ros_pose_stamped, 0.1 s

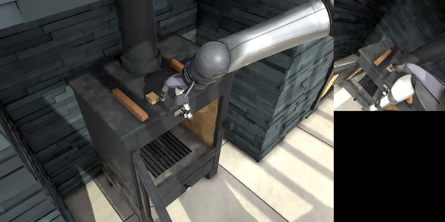R 546 53 804, 0 0 -100, 100 0 0, 81, tips 13 -11 103, 20 89 104, 5 90 105, -9 34 56. Camera 172 376 1252, 58 -44 -69, -64 -77 -4
pose: {position: {x: 0.5462, y: 0.0534, z: 0.8040}, orientation: {x: -0.707, y: -0.708, z: 0.000, w: 0.001}}
gripper: {position: 0.0806}
thumb: {thumb_x: 0.0126, thumb_y: -0.0106, thumb_z: 0.1032}
index: {index_x: 0.0199, index_y: 0.0889, index_z: 0.1043}
middle: {middle_x: 0.0052, middle_y: 0.0896, middle_z: 0.1053}
ring: {ring_x: -0.0085, ring_y: 0.0336, ring_z: 0.0555}

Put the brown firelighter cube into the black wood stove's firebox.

pose: {position: {x: 0.5470, y: 0.0534, z: 0.8033}, orientation: {x: -0.707, y: -0.707, z: 0.000, w: 0.001}}
thumb: {thumb_x: 0.0125, thumb_y: -0.0103, thumb_z: 0.1033}
index: {index_x: 0.0200, index_y: 0.0889, index_z: 0.1043}
middle: {middle_x: 0.0048, middle_y: 0.0896, middle_z: 0.1053}
ring: {ring_x: -0.0085, ring_y: 0.0336, ring_z: 0.0554}
